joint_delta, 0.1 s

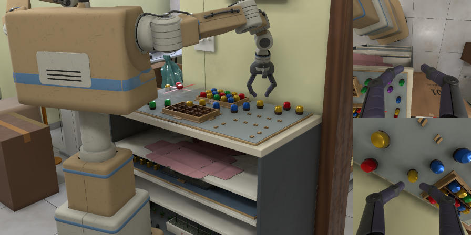R joints 100 39 -121 54 -59 21 3, 541 -440 75, 23 8 -97, -31 95 1, 30, tips 0 -24 146, 0 23 146. L joints 129 39 -115 127 -73 24 71, 316 259 186, -1 0 -100, 26 97 0, 35, tips 0 26 147, 0 -25 146. Torso joints 552. Base. Camera -1097 -814 550, 86 40 -32, 40 -91 -4

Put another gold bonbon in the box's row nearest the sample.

R481496503493514495502505t500498500i500503500 L500500500500500500500499t500500500i500500501
